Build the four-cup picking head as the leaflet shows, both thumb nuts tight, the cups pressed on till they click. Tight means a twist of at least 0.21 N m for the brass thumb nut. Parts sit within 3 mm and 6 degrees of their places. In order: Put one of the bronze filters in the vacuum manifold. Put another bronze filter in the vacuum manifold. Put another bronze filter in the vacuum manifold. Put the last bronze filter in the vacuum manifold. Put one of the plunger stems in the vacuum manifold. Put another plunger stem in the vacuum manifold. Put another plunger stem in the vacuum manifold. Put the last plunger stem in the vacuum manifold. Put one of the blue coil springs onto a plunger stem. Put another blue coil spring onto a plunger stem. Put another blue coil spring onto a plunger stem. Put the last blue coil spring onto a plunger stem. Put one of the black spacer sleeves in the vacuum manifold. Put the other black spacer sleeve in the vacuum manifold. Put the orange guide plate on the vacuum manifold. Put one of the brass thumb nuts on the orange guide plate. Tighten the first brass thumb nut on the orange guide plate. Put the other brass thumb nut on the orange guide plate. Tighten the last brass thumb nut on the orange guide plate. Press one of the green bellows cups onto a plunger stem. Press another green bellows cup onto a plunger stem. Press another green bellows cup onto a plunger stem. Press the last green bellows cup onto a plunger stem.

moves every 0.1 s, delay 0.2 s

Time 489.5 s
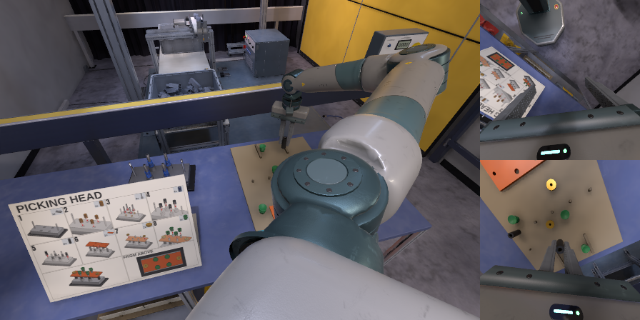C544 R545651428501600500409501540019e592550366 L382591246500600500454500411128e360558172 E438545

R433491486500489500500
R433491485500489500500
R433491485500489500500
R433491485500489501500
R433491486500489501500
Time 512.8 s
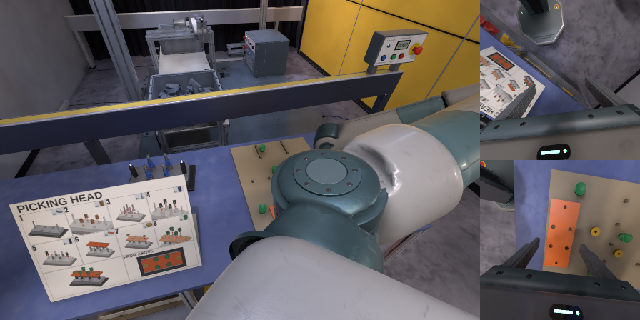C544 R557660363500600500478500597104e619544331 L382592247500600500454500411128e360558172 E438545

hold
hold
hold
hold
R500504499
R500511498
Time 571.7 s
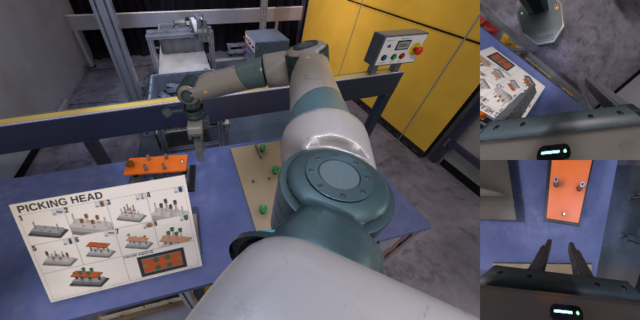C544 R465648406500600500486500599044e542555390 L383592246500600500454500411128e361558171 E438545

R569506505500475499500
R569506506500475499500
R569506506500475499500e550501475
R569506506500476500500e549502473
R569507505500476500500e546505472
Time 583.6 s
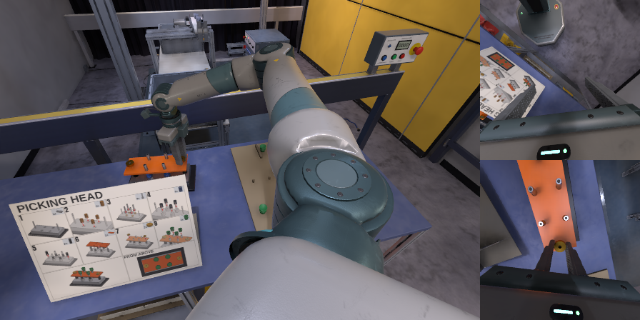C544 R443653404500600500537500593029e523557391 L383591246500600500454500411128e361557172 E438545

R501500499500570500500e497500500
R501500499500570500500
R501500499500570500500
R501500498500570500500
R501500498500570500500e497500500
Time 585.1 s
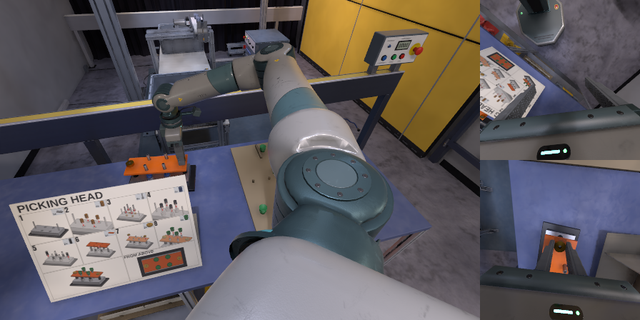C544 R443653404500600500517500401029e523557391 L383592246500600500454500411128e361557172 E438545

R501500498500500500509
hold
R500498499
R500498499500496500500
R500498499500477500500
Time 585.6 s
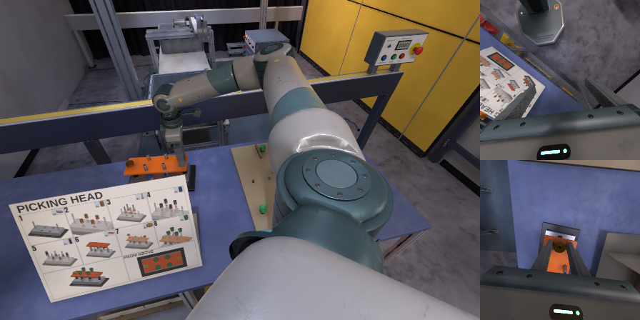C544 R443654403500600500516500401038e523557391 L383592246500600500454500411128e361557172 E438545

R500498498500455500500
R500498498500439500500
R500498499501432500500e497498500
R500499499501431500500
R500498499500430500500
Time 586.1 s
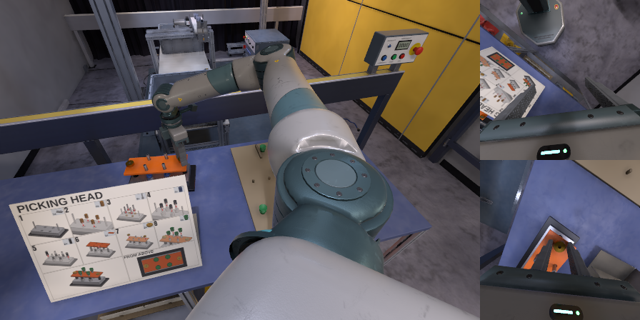C544 R443653403500600500563500422038e523558391 L383592246500600500454500411128e361557172 E438545

R501498498500430500500
R501498499500430500500
R501499499500431500500e496498500
R501499499500431500500
R500498498500431500500
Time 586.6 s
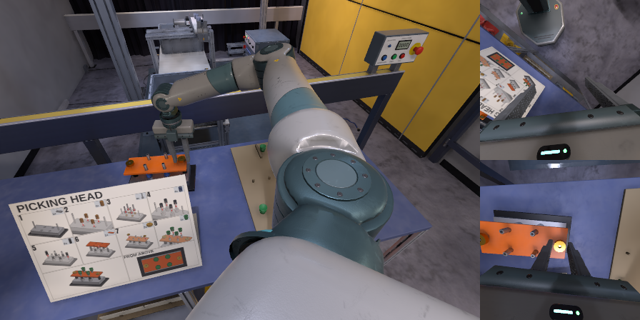C544 R443653404500600500599500514038e523557391 L383591246500600500454500411128e361557172 E438545

R500498498500430501500
R501498499500430501500
R501499499500430500500e496500500
R501499499500430500500
R500498498500431500500
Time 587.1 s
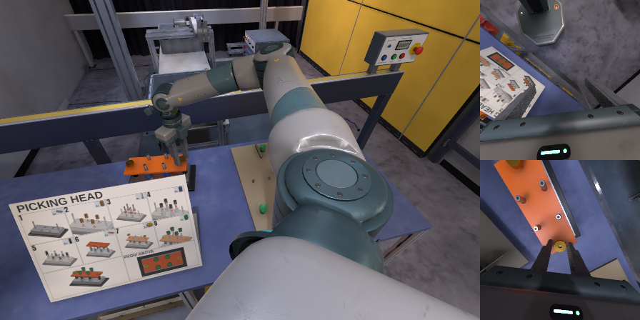C544 R443653404500600500539500592038e523557391 L383591246500600500454500411128e361557172 E438545

R500498499500431500500
R500498499500431500500e496499500
R501499499500430500500
R500498499500430500500
R501498498500430500500
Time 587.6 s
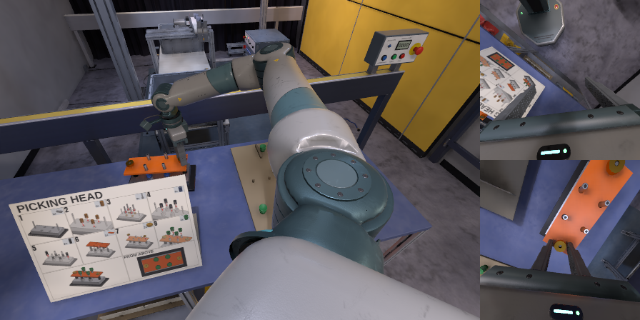C544 R443653404500600500442500581038e523557391 L383591246500600500454500411128e361557172 E438545

R501499498500431500500e496500500
R501499498500431500500
R500499499500430500500
R500498499500430500500
R500498499500430500500e496499500
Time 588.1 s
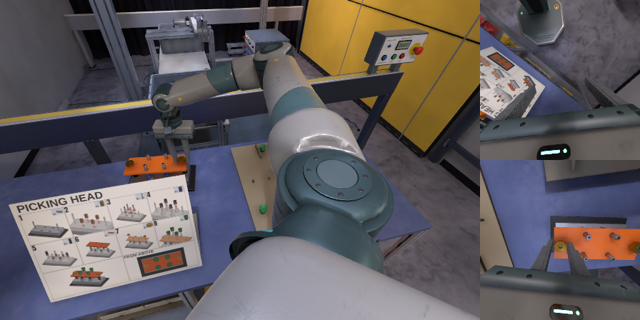C544 R443653403500600500400500492038e523557391 L383591246500600500454500411128e361557172 E438545

R501498499500431500500
R500498499500434500500
R500499499500453500500
hold
R501499498
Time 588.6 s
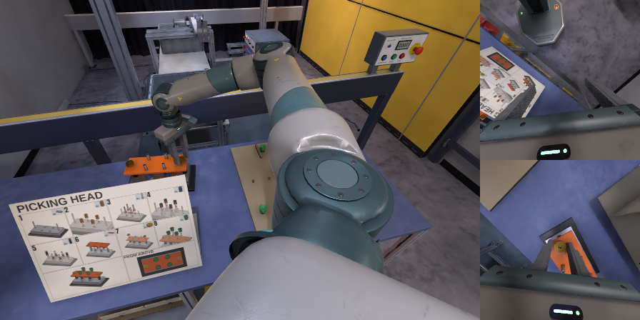C544 R443653404500600500446500416038e523557391 L383591246500600500454500411128e361557172 E438545

hold
hold
hold
R500498499501500500462
hold
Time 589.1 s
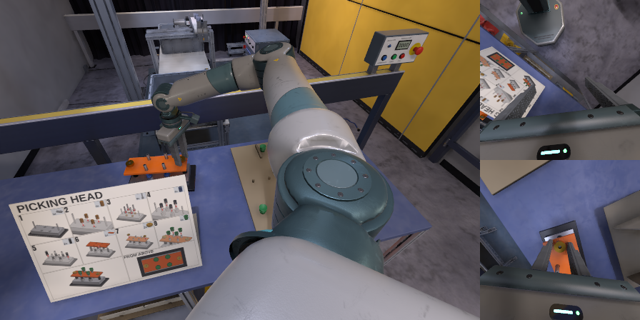C544 R443653403500600500465500406038e523557391 L383591246500600500454500411128e361557172 E438545

hold
hold
R500498499500512500500
R500498499500534500500e496498500
R500498499500554500500
R500498499500565500500
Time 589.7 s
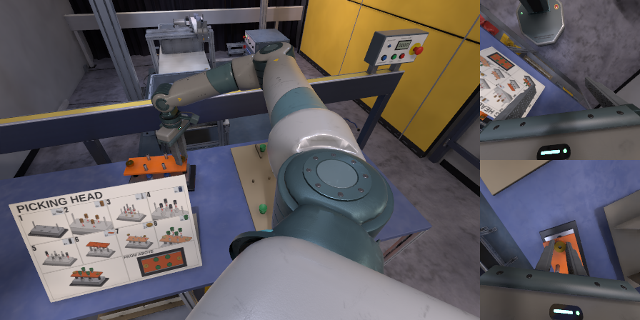C544 R443653403500600500463500407029e523557391 L383591246500600500454500411128e361557172 E438545

R500498499500569500500
R501498499501570500500e497501500
R501498499501570500500
R501498499501569500500
R501499499500569500500e497498500
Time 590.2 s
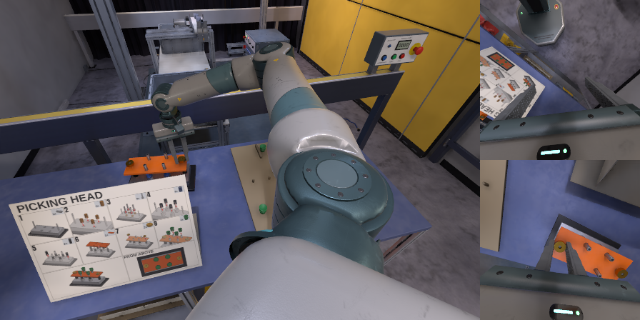C544 R443653403500600500404500471029e523557391 L383591246500600500454500411128e361557172 E438545

R501499499500570500500
R501499499500570500500
R502499499500570500500
R502499499500570500500
R502499499500570500500e497501500
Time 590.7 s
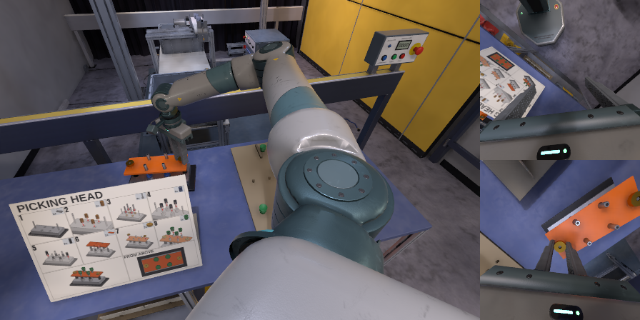C544 R443653403500600500426500567029e523557391 L383591246500600500454500411128e361557172 E438545

R502499499500570499500
R502499499500569499500
R502499498500569499500
R502499498500569500500e497500500
R502499498500570500500
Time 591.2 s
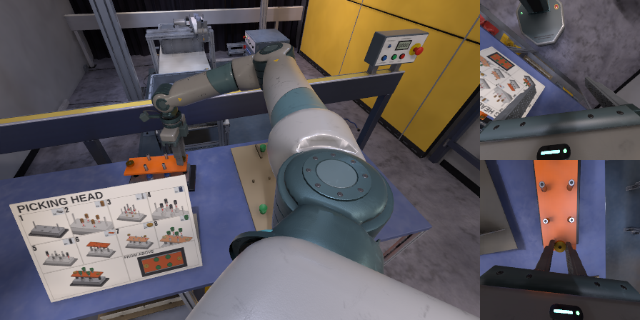C544 R443653404500600500509500600029e523558391 L383592246500600500454500411128e361557172 E438545

R502499498500570500500
R502499498500570500500
R502499498500570500500e497500500
R502499498500570500500
R501499498500570500500
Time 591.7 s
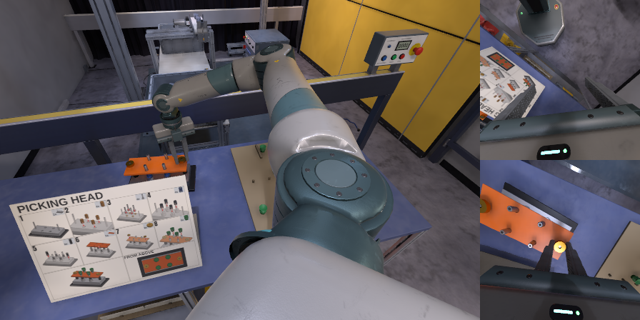C544 R443654404500600500590500544029e523558391 L383592246500600500454500411128e361558171 E438545

R501499498500569500500e496500500
R501499498500569500500
R501499498500569500500
R501499498500570500500
R501499498500558500500e497498500
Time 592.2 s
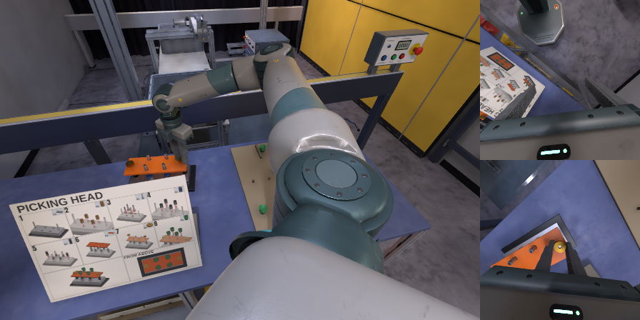C544 R443654404500600500584500446029e523558391 L383592246500600500454500411128e361558172 E438545

R500499498500536500500
hold
hold
hold
hold
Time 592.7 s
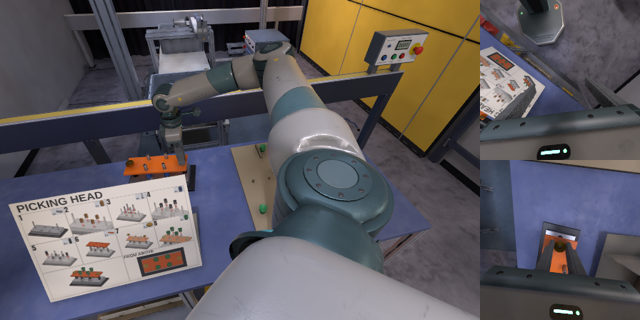C544 R443653404500600500517500402029e523557391 L383591246500600500454500411128e361557172 E438545

R500499498500500500515
R500499498500500500509
hold
R501498499
R501498499500496500500
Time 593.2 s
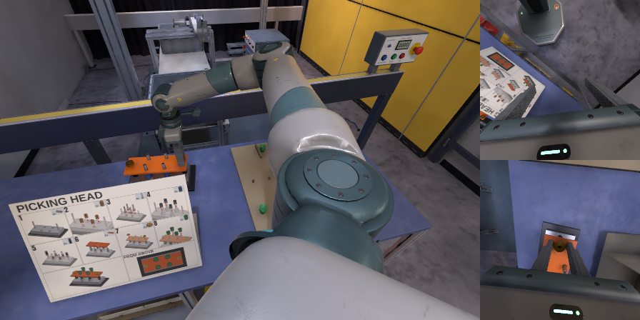C544 R443653403500600500517500401038e522557391 L383591246500600500454500411128e361557172 E438545

R501498499500477500500
R501498499500455500500
R501499499500439500500
R500499499500433501500
R500498499500431501500e498499500
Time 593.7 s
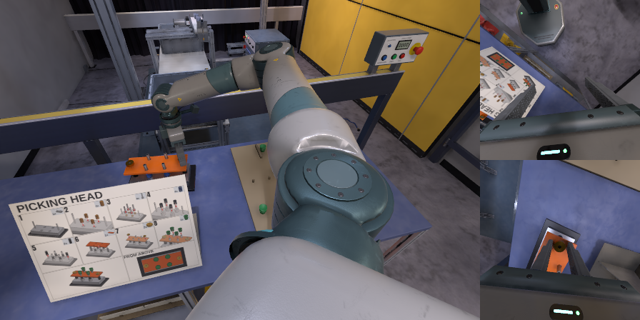C544 R443653403500600500538500408038e523557391 L383591246500600500454500411128e361557172 E438545

R500498499500431500500
R501498498500430500500
R500499498500430500500
R501499499500430500500
R501499499500431500500e496499500
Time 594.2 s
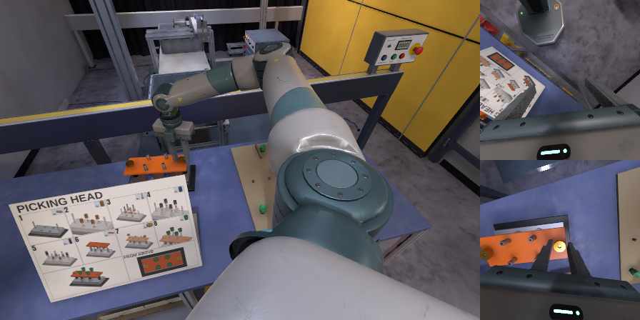C544 R443653403500600500600500493038e523557391 L383591246500600500454500411128e361557172 E438545

R501498499500431500500
R500498498500431501500
R500498498500430501500
R500499499500430501500e497499500
R501499499500430500500
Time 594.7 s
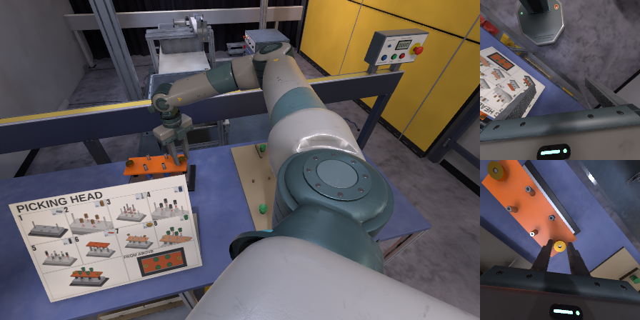C544 R443653403500600500558500582038e523557391 L383591246500600500454500411128e361557172 E438545

R500498499500431500500
R500498499500431500500
R500499499500430500500
R501499499500430500500e496499500
R501499498500430500500
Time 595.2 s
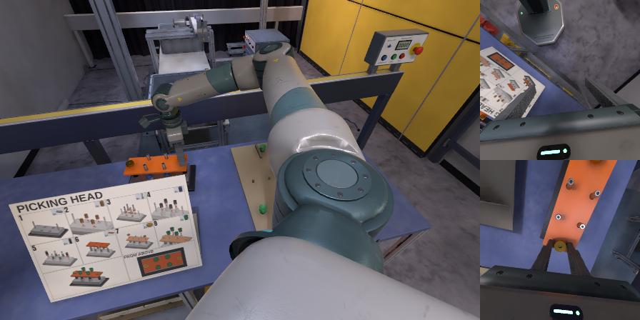C544 R443653404500600500460500592038e523557391 L383591246500600500454500411128e361557172 E438545

R501498498500431500500
R500498498500431500500
R501499499500431500500e496500500
R501499499500430500500
R500498499500430500500
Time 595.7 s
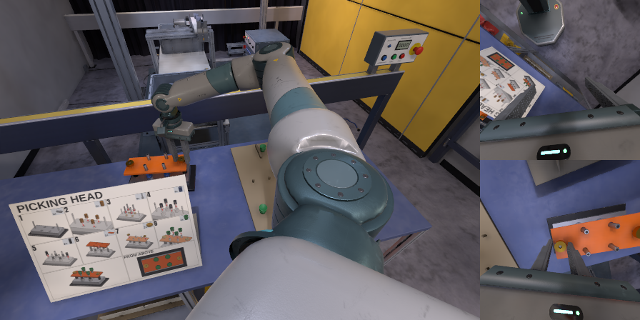C544 R443653404500600500403500523038e523557391 L383591246500600500454500411128e361557172 E438545

R500498499500430500500
R500498499500430500500e496499500
R501499499500434500500
R501499498500453500500
R501499498
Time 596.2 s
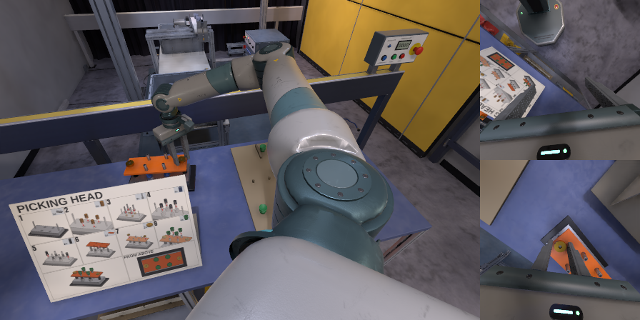C544 R443653404500600500431500428038e523557391 L383592246500600500454500411128e361557172 E438545

hold
hold
hold
R500498499500500500462
hold
hold
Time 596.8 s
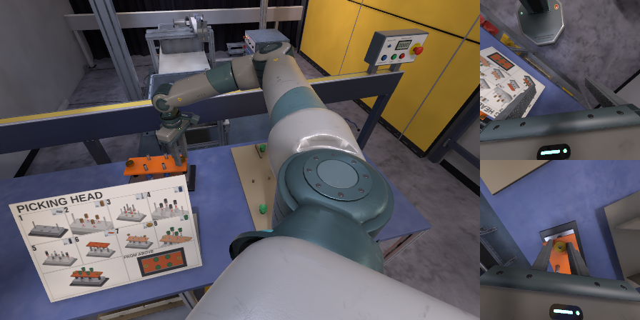C544 R443653404500600500465500406038e523557391 L383591246500600500454500411128e361557172 E438545

hold
R500498499500504501500
R500498499501523500500
R500498499501545500500
R500499499500561500500e496499500
R500499499500567500500
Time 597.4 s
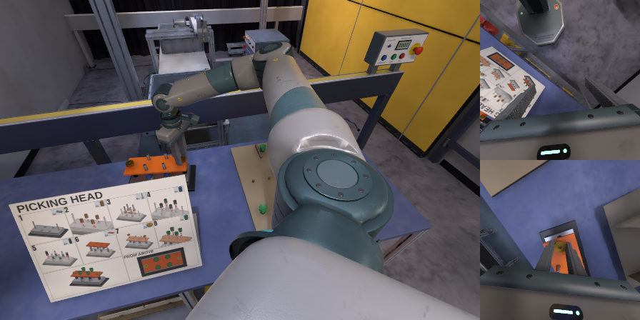C544 R443653404500600500459500409029e523557391 L383591246500600500454500411128e361557172 E438545

R501499499500569500500
R501499499501570500500
R501499499501570500500
R501499499501570500500e497499500
R501499499500569500500
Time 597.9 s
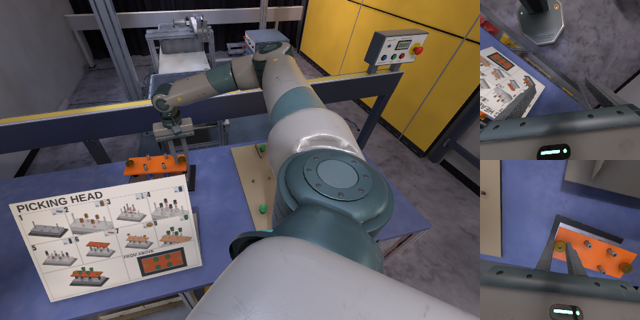C544 R443653404500600500404500471029e522557391 L383591246500600500454500411128e361557172 E438545

R501499499500569500500
R501499499500570500500
R502499499500570500500
R502499499500570500500e498498500
R502499499500570500500
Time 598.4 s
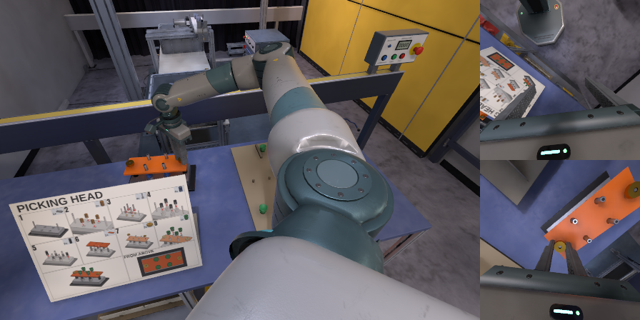C544 R443653404500600500433500574029e523557391 L383591246500600500454500411128e361557172 E438545

R502499499500570499500
R502499499500569499500
R502499498500569499500
R502499498500570500500e498499500
R502499498500570500500
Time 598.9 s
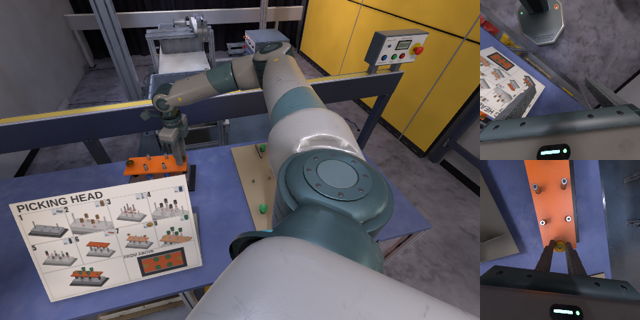C544 R443653404500600500529500596029e523557391 L383591246500600500454500411128e361557172 E438545

R502499498500570500500
R502499498500569500500
R502499498500570500500
R501499498500570500500e496500500
R501499498500570500500
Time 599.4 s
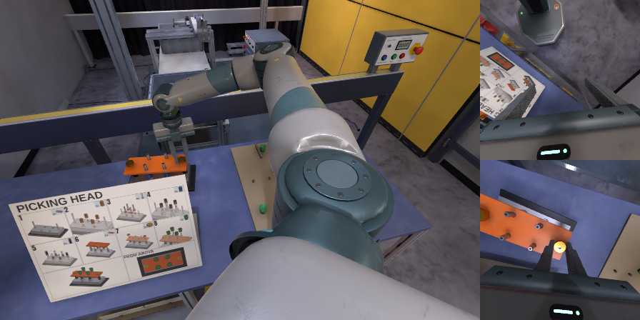C544 R443653404500600500594500534029e523557391 L383591246500600500454500411128e361557172 E438545

R501499498499569500500
R501499498499569500500
R501499498500570500500e495501500
R501499498500566500500
R501499498500547499500
